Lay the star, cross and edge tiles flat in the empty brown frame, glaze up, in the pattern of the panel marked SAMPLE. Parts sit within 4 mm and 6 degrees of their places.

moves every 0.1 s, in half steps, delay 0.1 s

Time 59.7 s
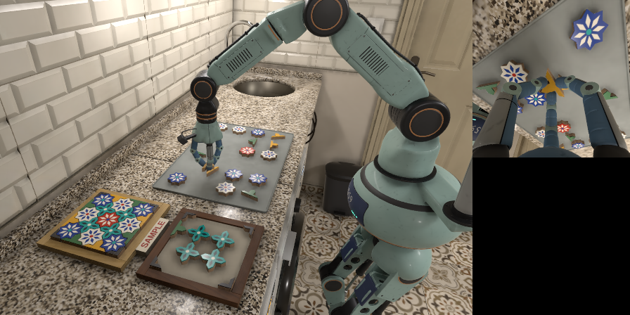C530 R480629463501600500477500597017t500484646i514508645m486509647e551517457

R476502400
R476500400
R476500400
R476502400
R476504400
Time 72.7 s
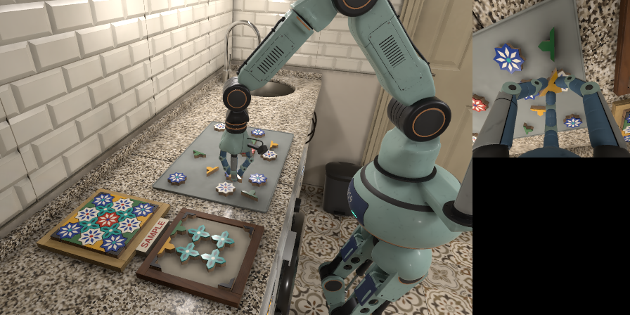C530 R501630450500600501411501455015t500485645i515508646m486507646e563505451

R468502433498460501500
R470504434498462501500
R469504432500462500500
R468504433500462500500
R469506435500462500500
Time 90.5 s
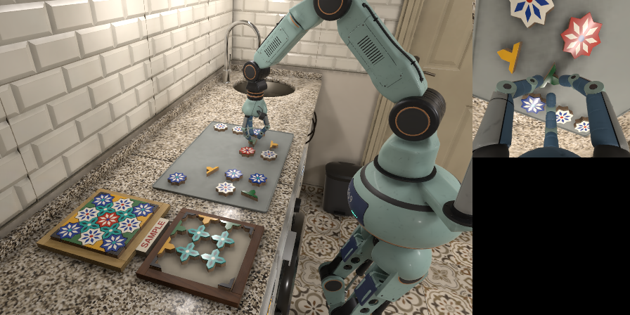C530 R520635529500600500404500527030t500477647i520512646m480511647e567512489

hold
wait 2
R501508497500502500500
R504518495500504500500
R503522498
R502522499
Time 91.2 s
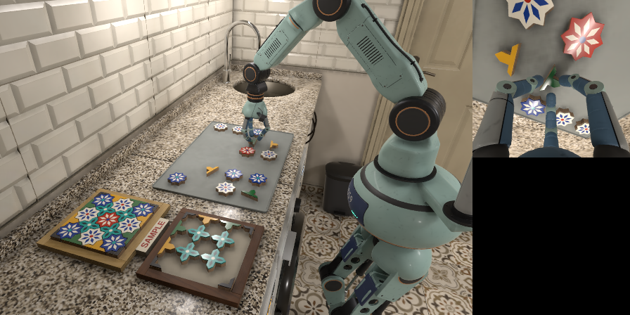C530 R520637529500600500404500528030t500477647i520512646m480511647e567513490

R500514500
hold
hold
Rt500505500i496498500m504498500
hold
Rt500505500i496497500m504498500
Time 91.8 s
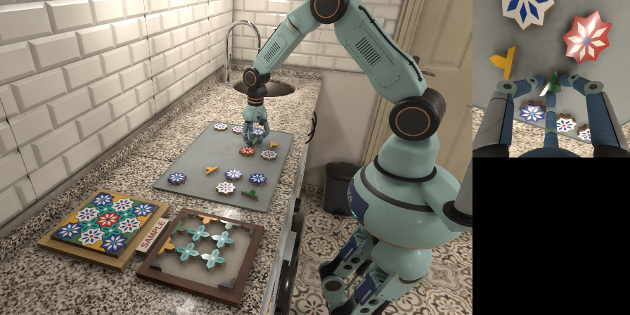C530 R521640529500600500404500529028t500478647i519511646m481511647e566514491

Rt500505500i496497500m505498500
Rt500502500i498499500m502499500
Rt500503499i496498498m504498498
R500498500t500506496i492496495m508495495
R500482500t500508496i489494494m511494494
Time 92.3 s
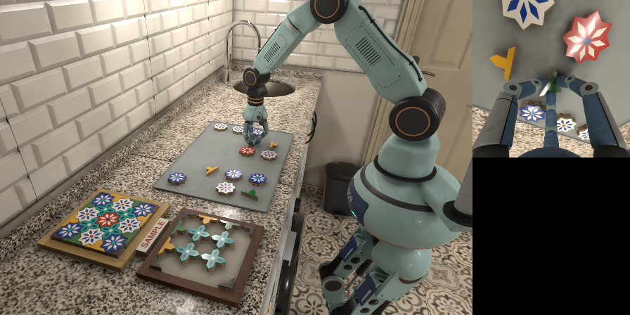C530 R521640529500600500404500529019t500484647i515509647m485509647e566514491

R500464496i490495495
R496462474t500506497
R495468447
R491476417
R489482398
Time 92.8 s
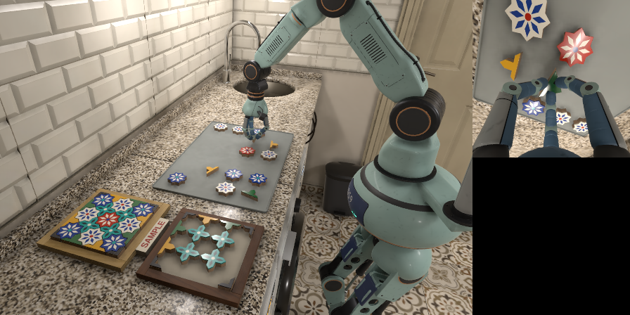C530 R520633523500600500404500529016t500485646i514508646m486508646e568509485

R487488391500502500500
R487492391
R488494389
R488496389
R487498387
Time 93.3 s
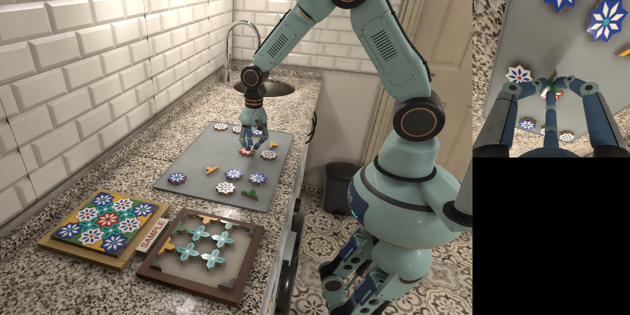C530 R517630495500600501404500529016t500485645i514508646m486508646e569503470

R488496389
R489498390
R488498389
R488498389
R488500389
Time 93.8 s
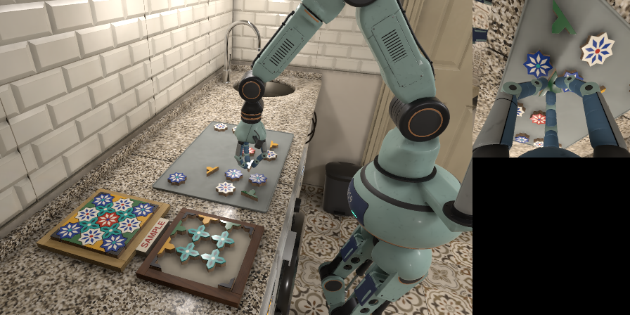C530 R513629465500600501404500529016t500485645i514508646m486508646e569501457

R488500389
R488500389
R488500389
R488502389
R488504389
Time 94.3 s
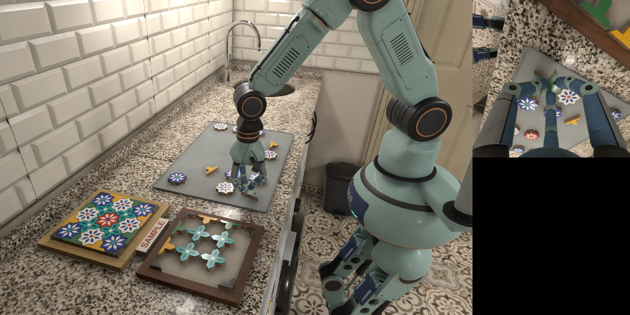C530 R510629435500600501404500529016t500485645i514508646m486508646e567502443

R487504391
R488504389
R487504391500500500500
R487506391
R490508392
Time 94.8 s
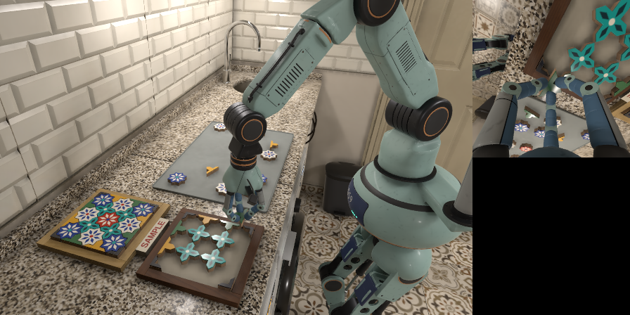C530 R506630405501600501404500530016t500485645i514508646m486508646e564508429

R490508399498502501500
R491510413
R493510432m511496495
R496508454
R497508476
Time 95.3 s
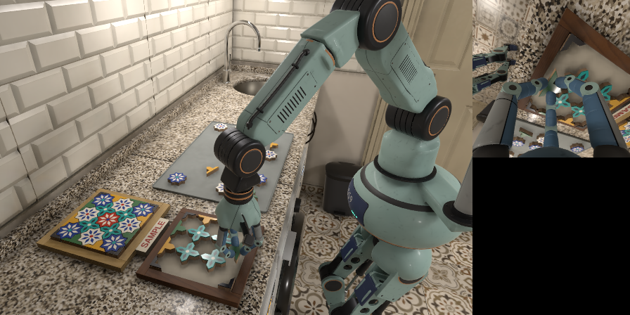C530 R503632379501600501405500530016t500485645i514508646m486508646e561517416

R500508493
R498504501
hold
hold
hold
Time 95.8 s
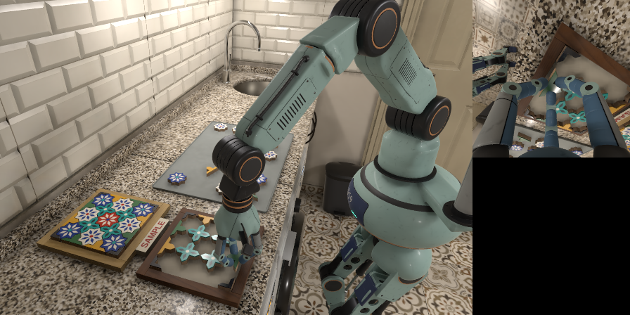C530 R503634377500600500405500530016t500485645i514508646m486508646e560519414

hold
R502502499
R502506499
R500508500
R500510500
R500510500
R500512500
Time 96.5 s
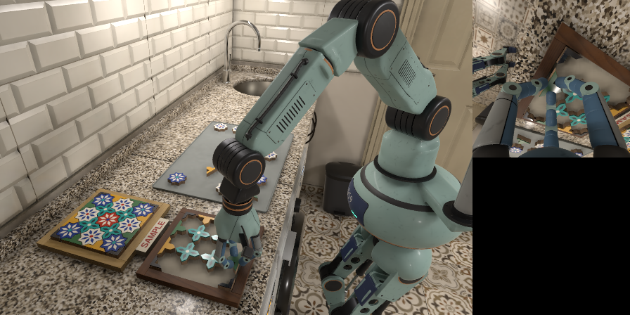C530 R503636376500600500405500530016t500485645i514508646m486508646e559519414

R500512500
R500510500
R500508500
hold
hold
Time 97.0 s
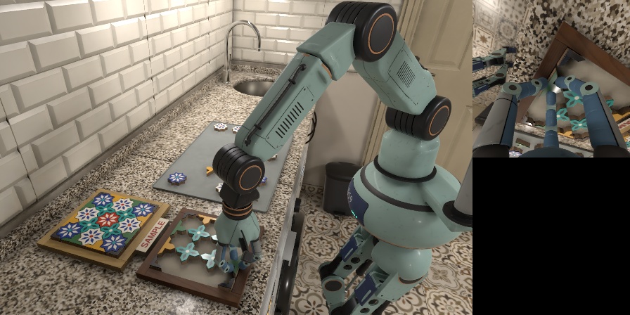C530 R503638376500600500405500530016t500485645i514508646m486508646e559521413

hold
R502500499t500503499i495498498m505498498
Rt500500501i499500500m501500500
R502500499t500498500i502501500m498501500
R503498498t500497500i503502500m497502500
R504500500t500497499
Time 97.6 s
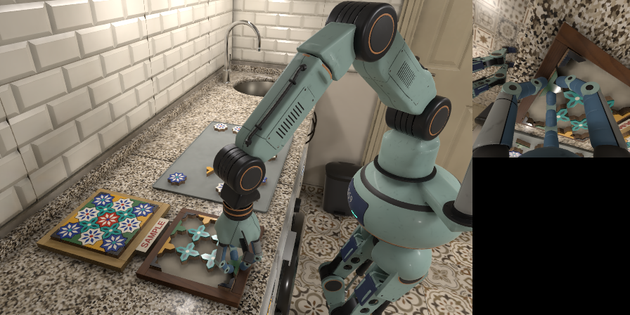C530 R503638376500600500405500530019t500484646i516509646m484509646e559521413

R504500500
Rt500498500m499501500
Rt500498501
Rt500498501i501501500m499500500
Rt500498500m499500500
Rt500498500
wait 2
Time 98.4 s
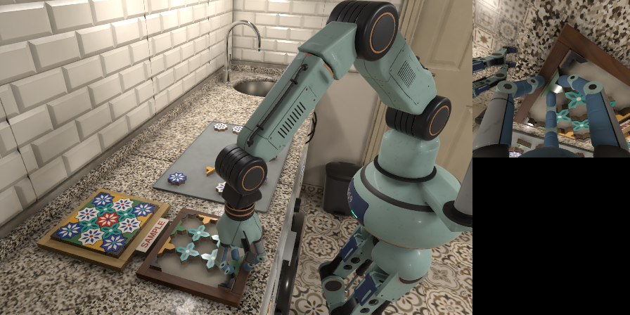C530 R504638376500600500405500530027t500478646i519511646m481511646e559521413

R500484500t500499500i501501500m499501500
R500468504
R503474521500498500500
R507486544500496500500
R510490568500492500500
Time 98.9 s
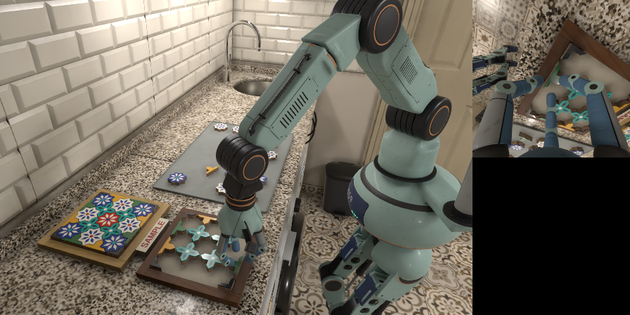C530 R504634379500600500404500529030t500477646i520512646m481511646e561518415

R511488586500492500500
R514490594500492500500
R514492594502492499500
R514496594502492499500
R515498596502492499500
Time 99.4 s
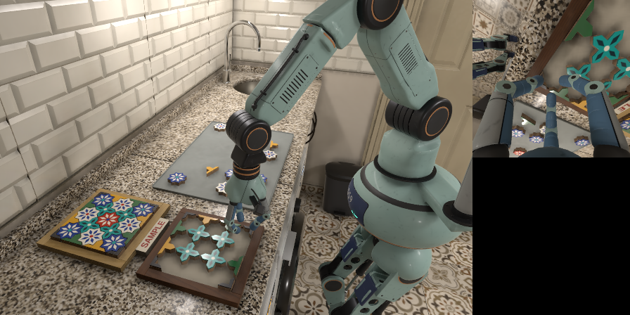C530 R508631403500600500402500522030t500477646i520512646m480511646e564509427

R515500596500492500500
R513504597500492500500
R514506594502492499500
R513508592502492499500
R512510583502492499500
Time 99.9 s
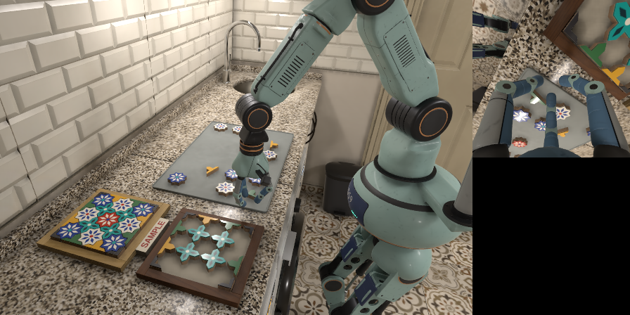C530 R512632428500600500401500515030t500477646i520512646m480511646e567503440

R511512577502492499500
R508510558500494500500
R504508539500494500500
R502506520
R501508506
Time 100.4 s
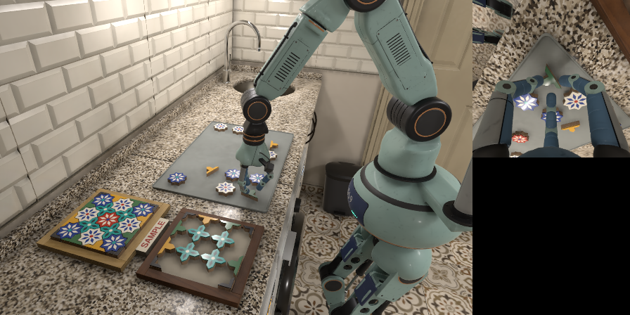C530 R515634445500600500400500508030t500477646i520512646m480511646e567503448

hold
hold
hold
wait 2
R501510497
R502518496
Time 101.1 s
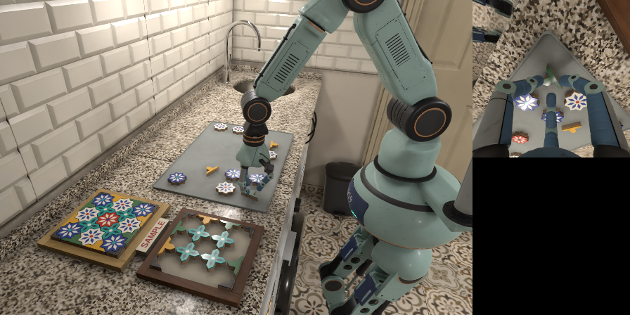C530 R515635445500600500400500508030t500477646i520512646m480511646e566503448

R503524498
R502522499
R500514500
hold
hold
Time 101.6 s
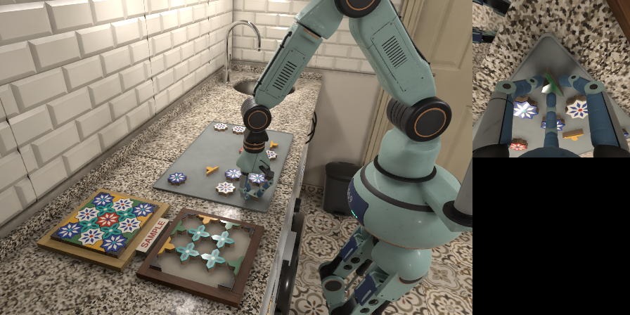C530 R515640444500600500400500508030t500477646i520512646m480511646e563506447

hold
Rt500504500i497498500m504498500
R500500500500498500500
Ri497498500m504498500
Rt500504500i497498500m504497500
Ri497498500m504497500
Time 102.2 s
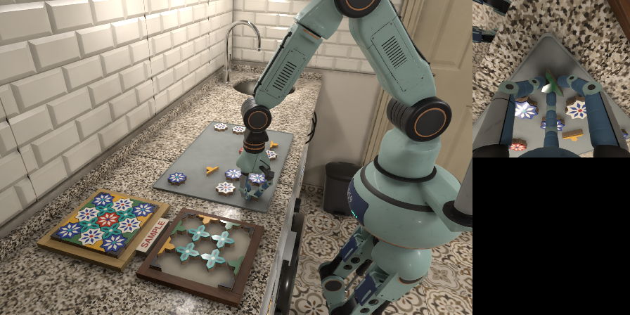C530 R515640444500600500400500507023t500481646i517510646m484510646e563506447

Rt500502500i496498500m500499500
Ri499499500m502498499
Rt500504498i495497497m507496496
R500500500500502500500t500506497i494496496m509495495
Rm508495496
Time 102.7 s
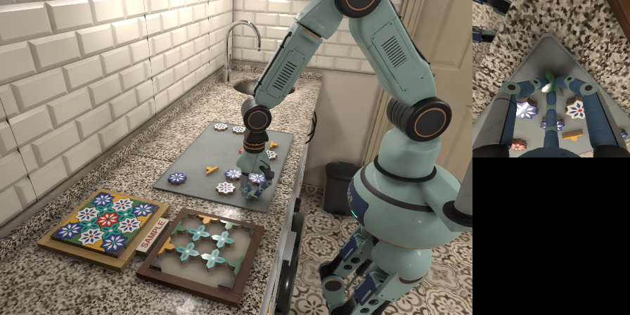C530 R515640444500600500400500507018t500483646i514508646m486509646e563506447

hold
Ri495498498
hold
hold
R500480500
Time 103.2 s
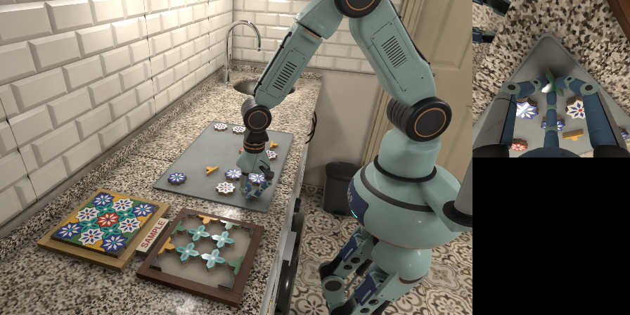C530 R515640444500600500400500508017t500483646i514508646m486509646e563506447

R498462497
R488460479500496500500
R477470460500494500500
R461476437500492500500
R452480422500490500500m506494497
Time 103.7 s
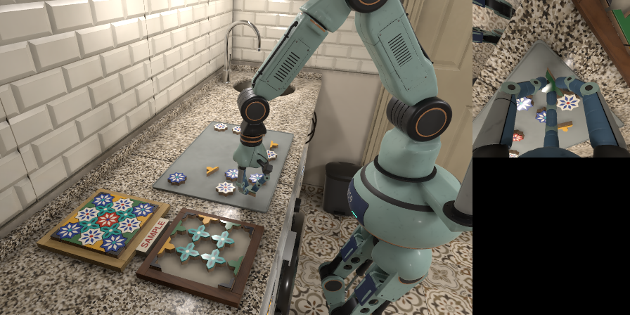C530 R511632439500600500400500505017t500483646i514508646m486509646e566503446

R448486412500490500500
R448490412500490500500
R448494412500490500500
R449498414500492500500
R448500412498492501500
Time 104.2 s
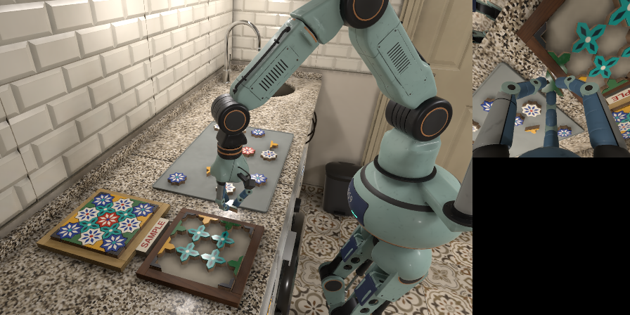C530 R497629415501600501400501496017t500483646i514508646m486508646e561509435

R449500414498490501500
R448502412498490501500t500506497i494496497m508493495
R448504412498490501500t500506498i495497498m507494496
R450506415498490501500t500506497i494496497m508493495
R450510415499490503500t500507497i493496496m509493495
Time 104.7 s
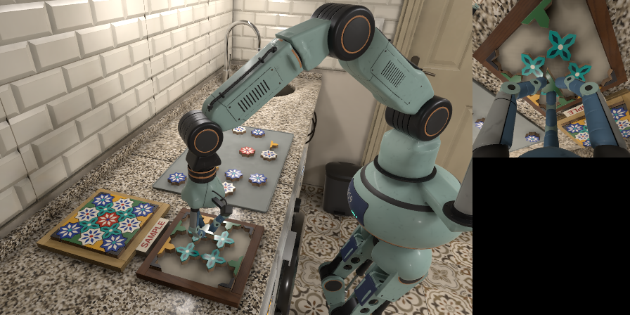C530 R483629392501600501401501487017t500483646i514508646m486508646e552523423

R452512422501490502500t500508497i492496496m510493495
R458512429500492500500
R469512447498492501500
R479510464
R487508482498496501500t500507497i495497498m508493496
